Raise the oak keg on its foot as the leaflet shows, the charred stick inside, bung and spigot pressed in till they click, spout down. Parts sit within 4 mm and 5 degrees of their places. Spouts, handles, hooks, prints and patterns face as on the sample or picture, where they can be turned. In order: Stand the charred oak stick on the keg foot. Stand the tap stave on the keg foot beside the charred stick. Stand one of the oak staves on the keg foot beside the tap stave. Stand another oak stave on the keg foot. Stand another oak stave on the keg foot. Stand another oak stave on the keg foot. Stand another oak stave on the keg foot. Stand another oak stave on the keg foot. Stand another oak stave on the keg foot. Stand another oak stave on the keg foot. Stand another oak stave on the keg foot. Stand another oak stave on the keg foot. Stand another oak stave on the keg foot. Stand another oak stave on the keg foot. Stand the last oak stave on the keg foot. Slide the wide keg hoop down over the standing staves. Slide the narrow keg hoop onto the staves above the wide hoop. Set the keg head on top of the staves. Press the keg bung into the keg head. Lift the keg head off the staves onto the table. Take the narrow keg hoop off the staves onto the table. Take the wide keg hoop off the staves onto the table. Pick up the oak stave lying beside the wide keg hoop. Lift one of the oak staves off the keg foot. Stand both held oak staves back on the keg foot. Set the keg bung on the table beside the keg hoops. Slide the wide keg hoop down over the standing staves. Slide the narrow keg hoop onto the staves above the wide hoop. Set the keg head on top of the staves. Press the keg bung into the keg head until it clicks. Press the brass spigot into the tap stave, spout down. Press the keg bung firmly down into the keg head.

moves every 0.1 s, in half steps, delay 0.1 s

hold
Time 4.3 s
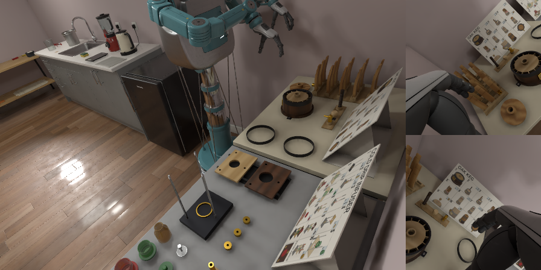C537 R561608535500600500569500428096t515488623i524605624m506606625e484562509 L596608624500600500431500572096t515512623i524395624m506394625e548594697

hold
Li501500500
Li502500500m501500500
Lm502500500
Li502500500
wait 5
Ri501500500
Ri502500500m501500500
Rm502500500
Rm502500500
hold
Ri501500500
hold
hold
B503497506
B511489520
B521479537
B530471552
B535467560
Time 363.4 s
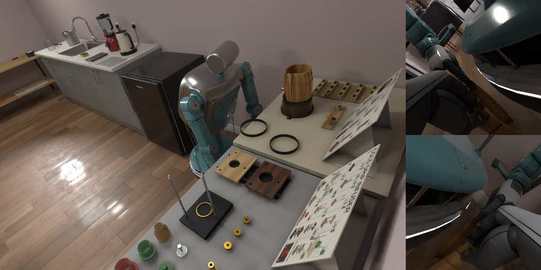C537 R504847560520598505567483573003t516537624i524554625m506554625e459737530 L519848576494597477568521571003t516463624i524446625m507445625e546737619

R499496498502500499500
L500496500
R497498499502498499500 L500496500
R497496499 L501496502
R499496498502500499500 L501496502498500501500
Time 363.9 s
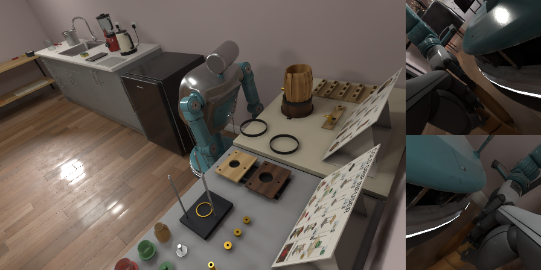C537 R503847559520598506566482573003t516537624i524554625m506554625e458737528 L519847576494597477567522571003t516463624i524446625m507445625e548737620

R500496500
R500496500501500497500 L501496502
R497496499
R497498499502500499500 L500496500499500503500
R499498498502500499500
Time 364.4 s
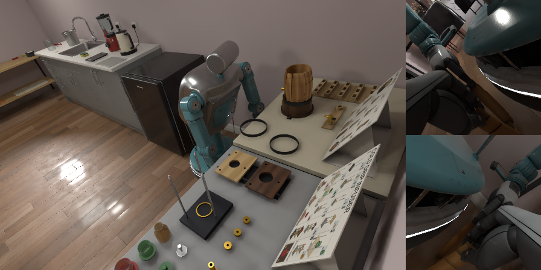C537 R503846559521598507566481573003t516537624i524554625m506554625e457737527 L520846576493597476567523570003t516463624i524446625m507445625e549737622

L500498500
hold
hold
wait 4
R501500502 L499502498
R501502502500500500500
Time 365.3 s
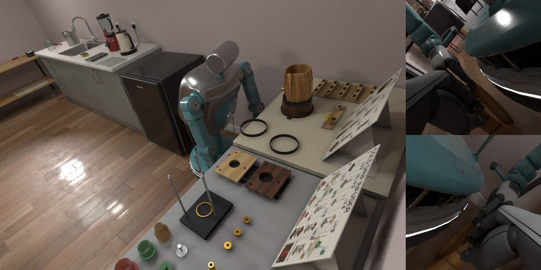C537 R503846559521597507566480573003t516537624i524554625m506554625e457737527 L520846576492597476567523570003t516463624i524446625m507445625e549737621

R501502502 L497502499499500498500
R501502502498500501500 L500502500501500497500
R501502502t507548467m497476484 L500502500
R501502502 L500502500
R501502502501500502500
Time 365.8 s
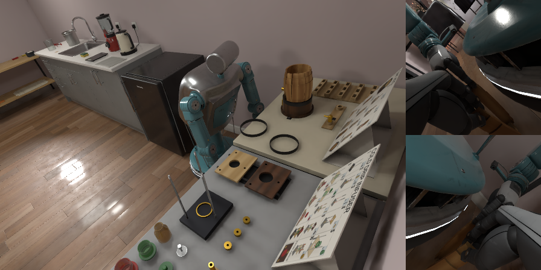C537 R503846560521598506566481573003t515537624i524554625m507555625e458737528 L520846576494597476567522571003t516463624i524446625m507445625e548737621

R501502502499500503500 L497502499
R503502501 L497502499500500500500
L499502498
R501500502500500500500 L500502500502500499500
R500502500
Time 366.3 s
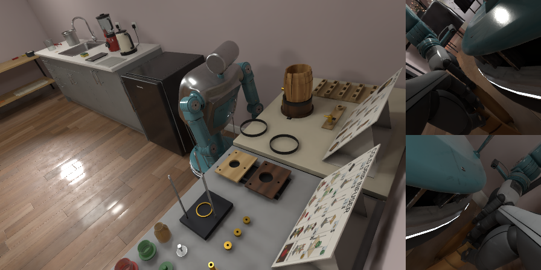C537 R504847560519598506566483573003t515537624i524554625m507555625e459737528 L519847576494597477567521571003t516463624i524446625m507445625e547737620

hold
L502500499
R497500499
R496500497 L500500500502500499500
hold
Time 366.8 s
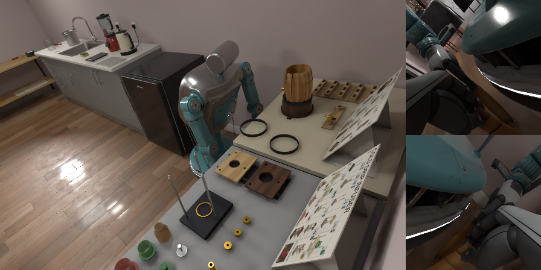C537 R503847560519598505566483573003t515537624i524554625m507555625e459737529 L519847576494597477568521571003t516463624i524446625m507445625e547737620

R499500498
L500500500499500498500
R501502497 L500502500
L500502500
R500502500 L500502500
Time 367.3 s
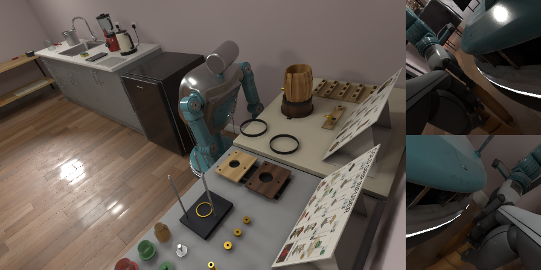C537 R503847559519598506566483573003t515537624i524554625m507555625e459737530 L519848576495597478568520571003t516463624i524446625m507445625e547737620

R500502500 L502502499
R500504500 L500502500
R502504499498500501500 L500502500
L500502500
hold
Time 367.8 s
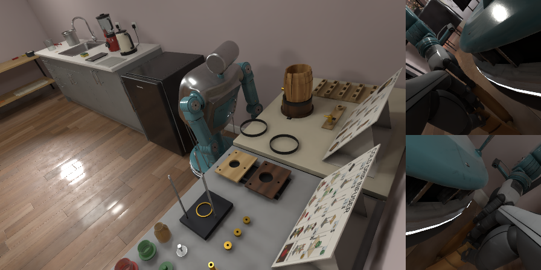C537 R503848559519598505566483573003t515537624i524554625m507555625e461737532 L520848576495597478568520571003t516463624i524446625m507445625e545737619

hold
hold
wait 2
Rt509548467m497475483
R501500502 L499500498
hold
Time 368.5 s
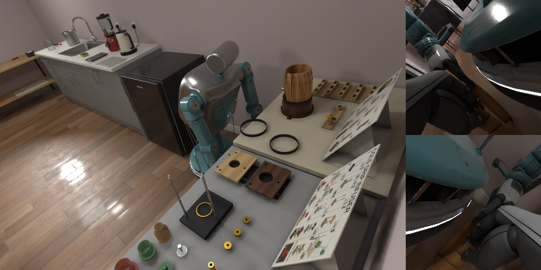C537 R503848559519598505566484573003t515537624i524554625m506555625e461737531 L520848576495597478568519571003t516463624i524446625m507445625e545737619

L499500498499500503500
R501500502
R502500504502500499500
hold
L497500499
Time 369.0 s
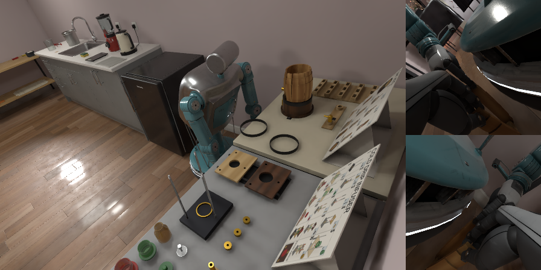C537 R504848560519598505566483573003t515537624i524554625m506555625e461737533 L519848576494597477568520571003t516463624i524446625m507445625e543737617

Le481500489
Re503500505 Le481500489
Re499500498 Le491500495
Re497502495 Le499502498
Re497502495 L500500500e500502500
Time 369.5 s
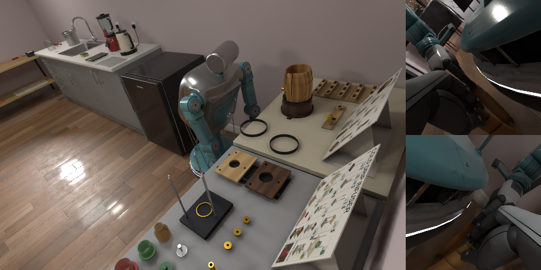C537 R504848560519598505566483573003t515537624i524554625m506555625e462737534 L519848576494597478568520571003t516463624i524446625m507445625e541737616

Re497502495 Le500502500
Re497502495 Le500502500
Re497502495 Le500502500
Re497502495 L500500500498500501500e500502500
hold
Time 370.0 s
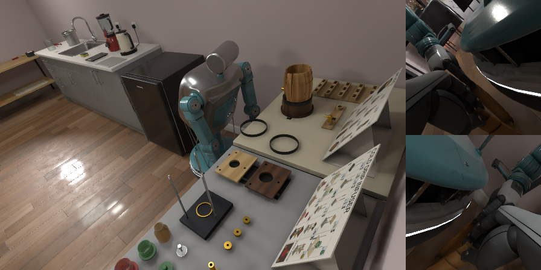C537 R504848560519598506566483573003t515537624i524554625m506555625e462737534 L519848576494597477568521571003t516463624i524446625m507445625e541737616

hold
hold
hold
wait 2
R500498500 L500498500i492531480
hold
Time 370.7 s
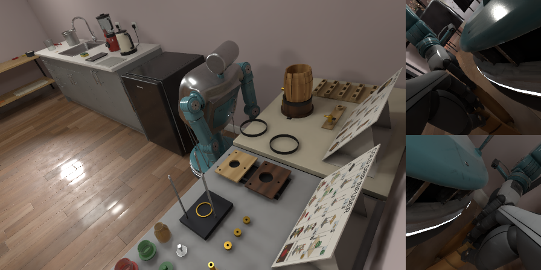C537 R504848560519598506566483573003t515537624i524554625m506555625e461737533 L519848576494597477567521571003t516463624i524446625m507445625e541737616

L500496500
R500496500501500497500
hold
L500498500
R500498500 L500496500
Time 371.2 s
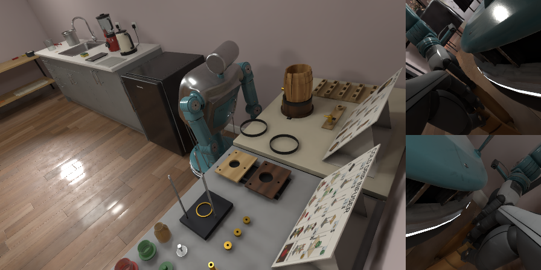C537 R504848560520598506566482573003t515537624i524554625m506555625e460737532 L519848576494597477567521571003t516463624i524446625m507445625e544737618

R500496500
R499496498502500499500 L500498500
L500498500
R499498498 L500496500
hold
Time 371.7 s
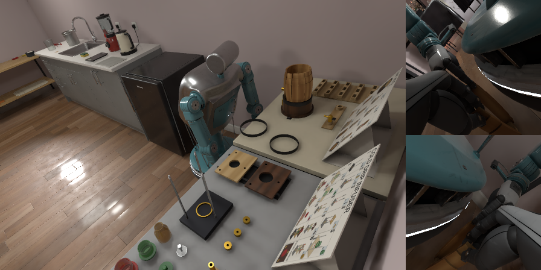C537 R504847559520598506566482573003t515537624i524554625m506555625e459737530 L519847576494597477568521571003t516463624i524446625m507445625e547737619

R499498498
R500498500 L500498500498500501500
R500498500
R500498500
hold
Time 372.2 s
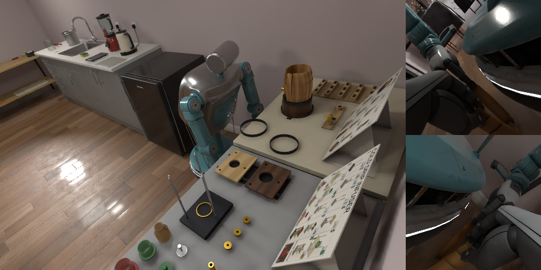C537 R503847559520598506566482573003t515537624i524554625m506555625e459737529 L519847576494597476567522571003t516463624i524446625m507445625e547737620

hold
hold
L500498500
hold
R500498500502500499500
R499496498 L500496500
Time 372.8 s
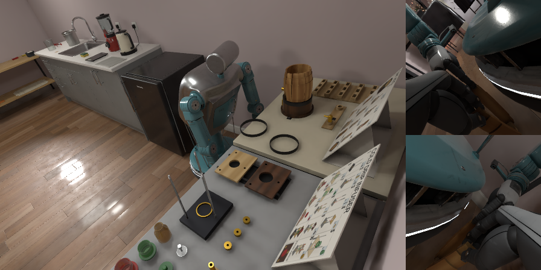C537 R504846559520598507566481573003t515537624i524554625m506555625e459737528 L519847576494597476567521571003t516463624i524446625m507445625e548737620

R496496497501500497500 L501494502
R496494497503500496500 L503494501499500503500
R496494496 L503494501
R497494495504498498500 L503494501498502501500
R497494495504498498500 L504492503496502502500
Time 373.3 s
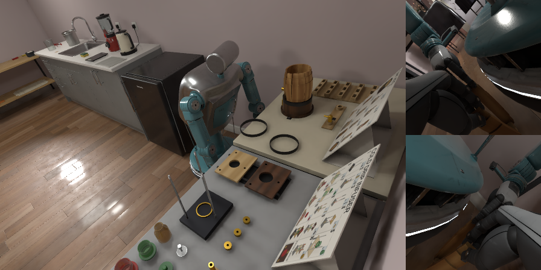C537 R503845558522597509566479572003t515537624i524554625m506555625e457736526 L520845576493597476567523570003t516463624i524446625m507445625e551736622

R496494496504500498500 L504492503
R496494496504500498500 L504494503499500503500
R497492495504500498500 L503494501497500504500
R497492495503500496500 L504494503497500504500
R497494495503500496500 L504494503497500504500
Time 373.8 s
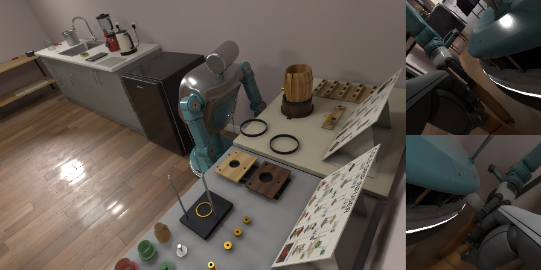C537 R502843557523597511565476572003t515537624i524554625m506555625e455736523 L521844576491596474567525570003t516463624i524446625m507445625e553736623

R497494495504500498500 L504494503
R497494495 L504494503499500503500
R498494496504498498500 L505494502498500505500
R498494496 L505494502
R497494495504500498500 L504492500
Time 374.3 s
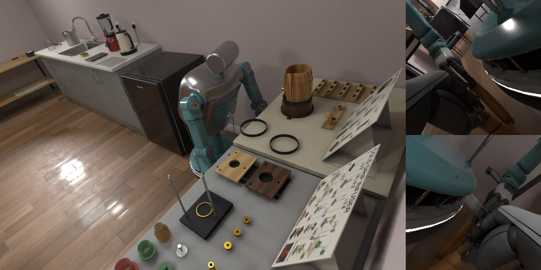C537 R501842556525596514564473572003t515537624i524554625m506555625e454735521 L522842577488595473566528569003t516463624i524446625m507445625e555735624

R497494495504500498500 L504492503499502503500
R497494495504500498500 L505494502497502504500
R497494495504500498500 L505494502497500504500
R497494495504500498500 L504494503497500504500
R498494496504500498500 L503494501497500504500
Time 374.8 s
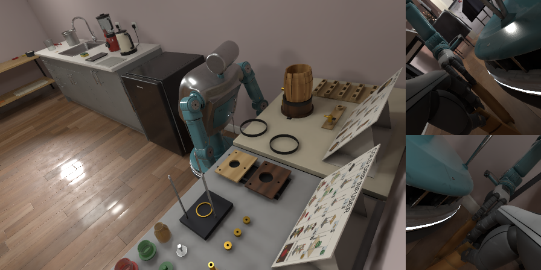C537 R501840555526595516564470571003t515537624i524554625m506555625e453735519 L523840577485595472566531568003t516463624i524446625m507445625e557735625

R496494497 L504494503
R496494496504498498500 L504494503499500503500
R497494495 L505494502497500504500
R500494496503500496500 L503496501497500504500
R498496496 L503496501
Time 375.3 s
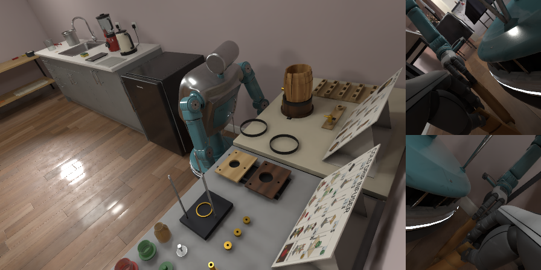C537 R500839554527594519563468571003t515537624i524554625m506555625e452734518 L524839578483594470565534568003t516463624i524446625m507445625e559734625

R498498496502500499500 L503496501499500503500
R500498500
R500498500
hold
hold
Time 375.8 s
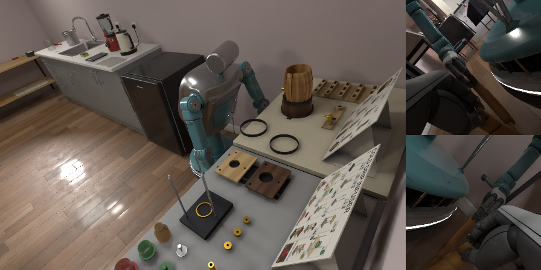C537 R500838553528594520563467570003t515537624i524554625m506555625e452734517 L524838578482594470565535568003t516463624i524446625m507445625e559734625

hold
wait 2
R499498498502500499500 L500498500
R499494498 L501496502498500501500
R497492495504500498500 L504492503497500504500
R497492495504500496500 L504490504497502504500
